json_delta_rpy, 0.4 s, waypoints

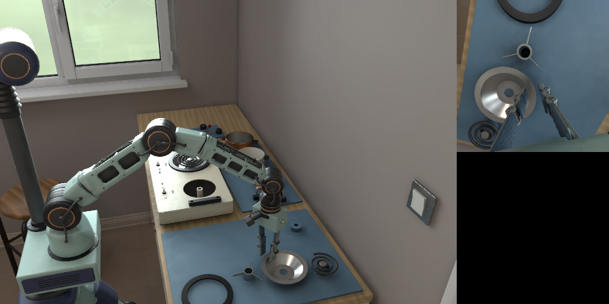R 634 -113 56, -1 0 -100, -56 83 0, 30. Base. Camera 253 -1064 1009, 22 84 -49, 97 -25 0

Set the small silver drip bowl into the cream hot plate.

{"arm": {"position": {"x": -0.1, "y": 0.2, "z": -1.0}, "rotation": {"roll": 0.2, "pitch": -0.4, "yaw": 0.0}, "grip": 0.05}, "base": {"forward": 0.0, "left": 0.2, "turn_left": 0.0}}
